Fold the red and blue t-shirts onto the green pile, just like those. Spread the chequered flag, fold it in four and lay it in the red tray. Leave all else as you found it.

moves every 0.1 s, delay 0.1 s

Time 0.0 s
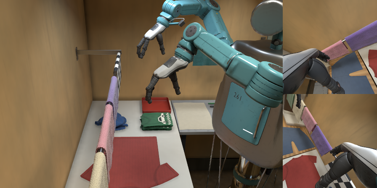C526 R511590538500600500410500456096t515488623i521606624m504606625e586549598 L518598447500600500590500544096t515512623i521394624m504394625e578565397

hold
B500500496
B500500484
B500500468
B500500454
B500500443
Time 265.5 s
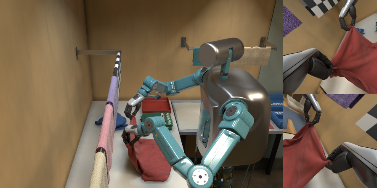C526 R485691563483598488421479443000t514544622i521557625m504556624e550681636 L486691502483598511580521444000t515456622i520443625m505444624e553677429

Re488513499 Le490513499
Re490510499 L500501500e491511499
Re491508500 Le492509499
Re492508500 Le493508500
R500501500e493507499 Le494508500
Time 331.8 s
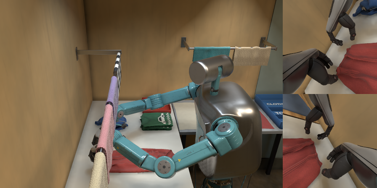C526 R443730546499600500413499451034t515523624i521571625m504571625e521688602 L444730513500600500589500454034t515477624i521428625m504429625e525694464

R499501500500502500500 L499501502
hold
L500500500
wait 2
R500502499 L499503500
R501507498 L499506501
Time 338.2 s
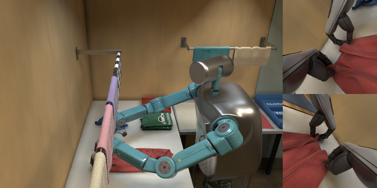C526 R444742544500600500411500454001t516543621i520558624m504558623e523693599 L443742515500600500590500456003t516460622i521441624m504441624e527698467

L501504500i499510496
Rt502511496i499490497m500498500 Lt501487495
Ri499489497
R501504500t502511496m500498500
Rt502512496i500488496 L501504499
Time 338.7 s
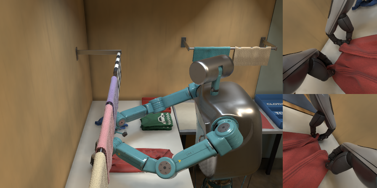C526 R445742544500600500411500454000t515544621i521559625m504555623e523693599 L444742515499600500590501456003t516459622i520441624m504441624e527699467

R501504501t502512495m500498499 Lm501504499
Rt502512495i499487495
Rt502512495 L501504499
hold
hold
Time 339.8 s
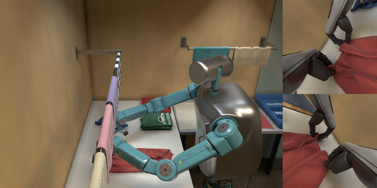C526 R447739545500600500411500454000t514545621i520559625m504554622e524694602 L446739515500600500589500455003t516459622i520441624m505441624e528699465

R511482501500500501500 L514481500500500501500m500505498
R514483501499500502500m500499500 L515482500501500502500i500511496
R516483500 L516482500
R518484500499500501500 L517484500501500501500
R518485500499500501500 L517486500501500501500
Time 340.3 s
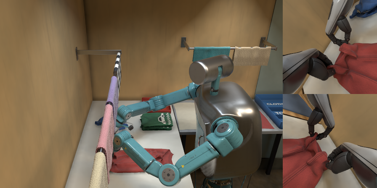C526 R453730545497600499411497454000t514545621i520559625m504554623e525694608 L454730515497600501589503455002t516459622i521441624m504441624e530701459

R515489500499500501500 L514490500t501486494i499512496
R510493500 L509493501500500501500
R505497500500500500500 L504497500
L502499500
hold
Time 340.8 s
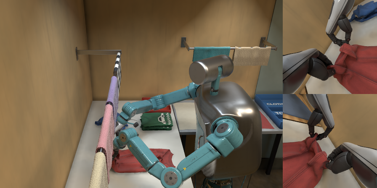C526 R459726545496600498411495454000t514545621i520559625m504554623e526695613 L459726515495600502589505455002t516459622i520441625m504441624e532702455

hold
R500500500
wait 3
R502498500 L501498500
R504495500 L503495500
R506491500 L506492500
R509489500 L509489500
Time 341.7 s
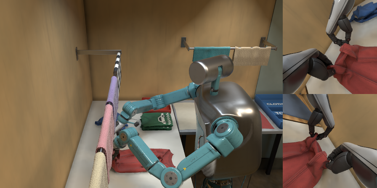C526 R460724545496600498411495454000t514545621i520559625m504554623e526695613 L460724515496600502589505455002t516459622i520441625m504441624e532702455

R512486500 L512486500
R514483500 L514483500
R516481500 L516481500
R517481500500500500500 L517481500
R517481500e499493507 L517482501501501499500
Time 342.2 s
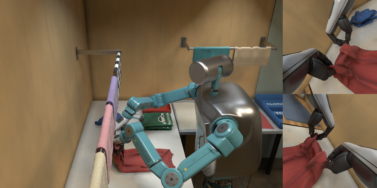C526 R467716545496600498411495454000t514545621i520559625m504554623e526693616 L467716515495600502589505455002t516459622i520441625m504441624e532701453

R518482500e498492506 L517482501
R518482500 L518482500m500505498
R518483500 L518482500
R519483500 L518483500
R519483500 L519484501
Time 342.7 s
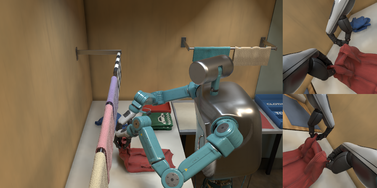C526 R477707545495600498411495454000t514545621i520559625m504554623e526690618 L477706515496600503589505455002t516459622i520441625m504441624e532699451

R519483500 L520484501
R519484500 L520484500
R520485500500500500500 L519484500e497492497
R519486500 L519485501e496488494
R517488500 L517488501e496484491
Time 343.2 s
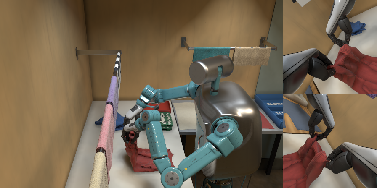C526 R487698545495600498411495454000t514545621i520559625m504554623e525688619 L487698515496600503589505455002t516459622i520441625m504442624e531697450

R513490500 L514491500e496484489
R510493500 L510493500e497487491
R507495500 L506495500e498490494
L503497500e499494497
hold
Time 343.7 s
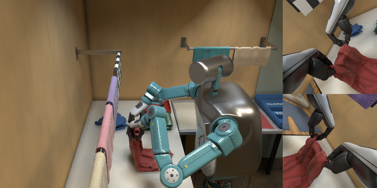C526 R493694545495600498411495454000t514545621i520559625m504554623e524686619 L493694515496600503589505455002t516459622i520441625m504442624e529690445

hold
R500500500
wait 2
R500501500 L500501500
Re503498502 Le503499499
R500501500 L500501500
Re506495503 Le506495498
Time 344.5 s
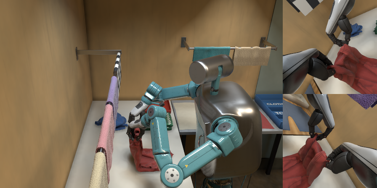C526 R493694545495600498411495454000t514545621i520559625m504554623e524686619 L493694515496600503589505455002t516459622i520441625m504442624e529689445

Re508495504 Le508494497
Re510492504 Le510492497
Re510493504 Le511493497
Re511491504 Le512491497
R500502500e512490504 L500502500e513490497
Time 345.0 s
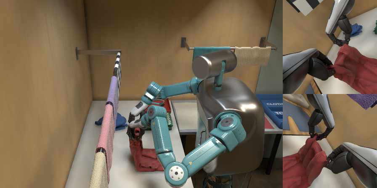C526 R493694545495600498411495454000t514545621i520559625m504554623e528682620 L493694515496600503589505455002t516459622i520441625m504442624e534686444

Re513489504 L500501500e514488497
Re513488504 Le514487497
Re513487504 Le514487497
Re513487504 Le513487498
R500500500e512487503 Le513486498
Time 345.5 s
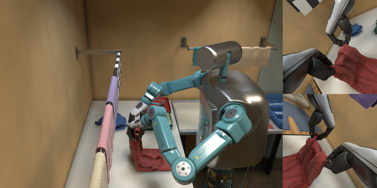C526 R493694545495600498411495454000t514545621i520559625m504554623e534676622 L493694515496600503589505455002t516459622i520441625m504442624e540680442

Re512487502 Le513486498
Re512487502 Le512486499
Re511486502 Le512486499
R500500500e511486502 Le511485499
Re511486501 Le511485500
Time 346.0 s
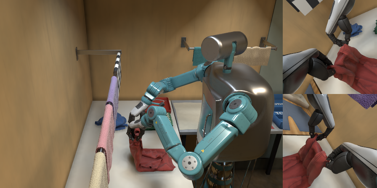C526 R493694545495600498411495454000t514545621i520559625m504554623e540669623 L493694515496600503589505455002t516459622i520441625m504442624e547672441

R500499500e510486501 L501500500e510486500
Re509488501 L500499500e509487500
Re507490501 Le507489500
Re506491500 L500499500e506491501
R500499500 Le505493501
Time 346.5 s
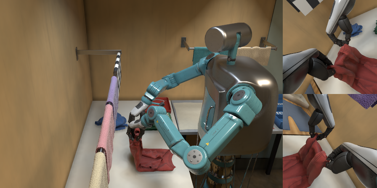C526 R493694545495600498411495454000t514545621i520559625m504554623e545662623 L493694515496600503589505454002t516459622i520441625m504442624e552665441

hold
Re502497500 Le502496500
R500499500
hold
hold
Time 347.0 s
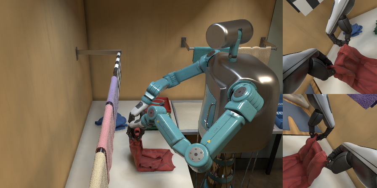C526 R493694545495600498411495454000t514545621i520559625m504554623e547659623 L493694515496600503589505454002t516459622i520441625m504442624e553662442

hold
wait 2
R503500500 L503500500
R506501501 L506501500
R510503502 L510502500
R513504502 L513503500499499500500
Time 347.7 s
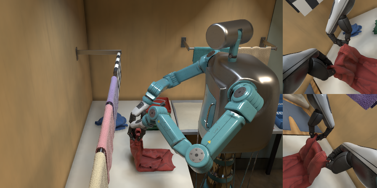C526 R495695545495600498411495454000t514545621i520559625m504554623e548660624 L495695515496600503589505455002t516459622i520441625m504442624e554663441

R517505502500500499500 L517505500
R520507503 L520507500
R521508503500500499500 L522508501
R522509503 L523509501
R521510502500500499500 L522510500499500499500
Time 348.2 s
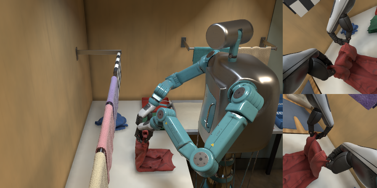C526 R504698546496600498411495454000t514545621i520559625m504554623e551663627 L504698515496600502589505455002t516459622i520441625m504442624e558666439

R521512502 L521511500
R521513503501500498500 L520513500499500499500
R520514503 L520514501
R519515502 L520515501500500498500
R519516501501500499500t503512495e509505505 L519516500
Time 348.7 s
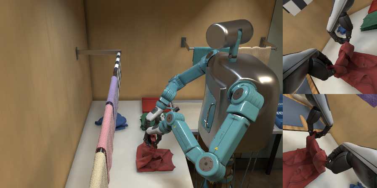C526 R515704548498600499411498454000t514545621i520559625m504554623e557667629 L515704515497600501589503455002t516459623i520441625m504442624e564669437

R518516502 L518517500499500499500
R518517502 L518517501499500499500
R518517501500500499500m500499500 L518517501
R518517501 L518517500500500499500e510504497
R517517501 L517517500
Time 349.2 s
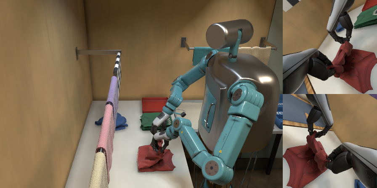C526 R524713548499600499411499454000t514545621i520559625m504554623e563671631 L525713516499600500590501455002t516459623i520441625m504442624e571673436

R516518501i500486495 L516518500
R516518501 L516518501
R516518501 L517518501
R516518501m500498500 L516518501
R515518501 L514518501
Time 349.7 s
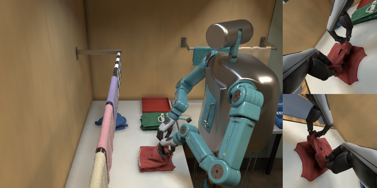C526 R533723549500600499411499454000t515545622i522558625m504553623e570675632 L533722516500600500590500455002t516459623i520441625m504442624e578676435

R512516501t503513495 L512516501
R509513500 L510513501
R507509500 L507509500
R505506500i498486495 L504506500
Rt502513494 L502503500
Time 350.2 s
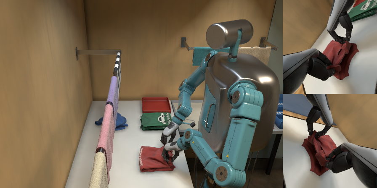C526 R538729549500600499411499454000t515545622i522558625m504553623e575677633 L539729516500600500590500455002t516459623i520441625m504442624e583678435

R500501500
Rt503514494i499485494m501498499
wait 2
R500500500
R500501500 L500501500
R501505500 L501505500500500501500
R503508500500499501500 L502509500500500502500
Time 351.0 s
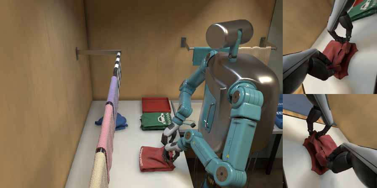C526 R539730549500600499411499454000t514545622i521558625m505552623e575678633 L539730516500600500590500455002t516459623i520441625m504442624e583678435

R503510501499499502500 L503511499501500502500
R503512501499500502500e505500502 L503511499502500502500
R503512501499500502500e504501501 L503511499501500502500
R502509500499500502500t503513494 L503510500501500502500
R502506501t503508497i500489496m499500500 L502506500
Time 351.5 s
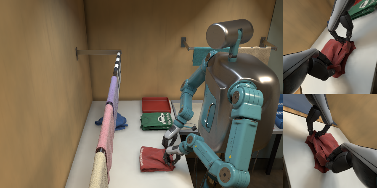C526 R540736549496600498412496453000t514545622i521558625m505552623e578679633 L540736516496600502589504455002t516459623i520441625m504442624e588679435

R502502501t502496501i500496499m499504502
R503500501t501490502i500501500m500507502 L502500499t501491497i500509497m500503499
Rt501489502 L503499499t500503500i500501499m500499500
R503500501t501487502i500506500m500507501 L503499499t499509502i501497501m500496501
R503500501t500495501i500503500m500503500 L502500500t499510502i501496501m500496501
